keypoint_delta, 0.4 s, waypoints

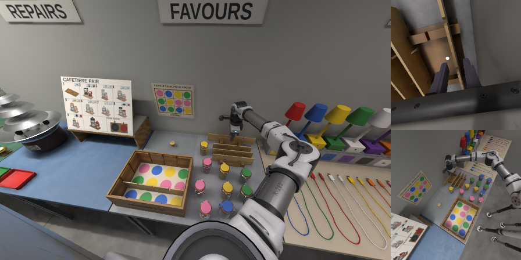R 231 592 588, 1 100 5, 14 -5 99, 28. Base. Camera 1413, 0 67 74, 100 0 0

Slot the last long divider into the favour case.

R500510502500500500500500500 B500500500
